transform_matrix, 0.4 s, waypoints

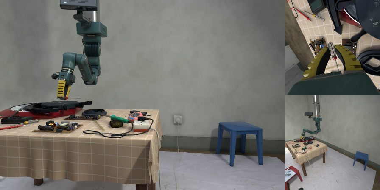R 484 11 666, 43 -1 -90, -90 -6 -43, 14. Base. Camera 1465 566 781, -99 -13 -10, -13 99 -1
matrix: 0.050 -0.902 0.430 0.484 -0.998 -0.062 -0.014 0.011 0.040 -0.428 -0.903 0.666; gripper: 0.014
base: 0.000 0.000 0.000

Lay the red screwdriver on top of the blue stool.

matrix: 0.050 -0.901 0.430 0.484 -0.998 -0.062 -0.013 0.011 0.038 -0.429 -0.903 0.666; gripper: 0.011
base: 0.001 0.014 0.067
